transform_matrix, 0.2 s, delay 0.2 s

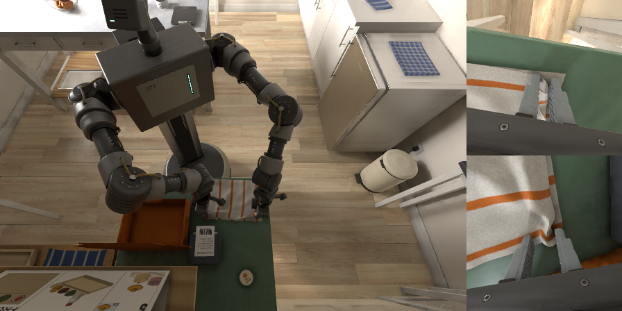R 500 -99 22, 17 -12 -98, 82 -53 21, 30. L 637 110 22, 16 -11 -98, 82 -53 20, 14. Base. Camera 750 -100 994, -39 24 -89, 51 86 0
right matrix: 0.544 0.821 0.171 0.500 0.839 -0.531 -0.119 -0.099 -0.007 0.208 -0.978 0.022; gripper: 0.030
left matrix: 0.545 0.822 0.165 0.637 0.839 -0.533 -0.113 0.110 -0.005 0.200 -0.980 0.022; gripper: 0.014
base: 0.000 0.000 0.000

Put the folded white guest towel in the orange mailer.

right matrix: 0.544 0.821 0.172 0.505 0.839 -0.531 -0.121 -0.101 -0.008 0.210 -0.978 0.021
left matrix: 0.546 0.821 0.169 0.640 0.838 -0.534 -0.113 0.108 -0.003 0.203 -0.979 0.021; gripper: 0.030
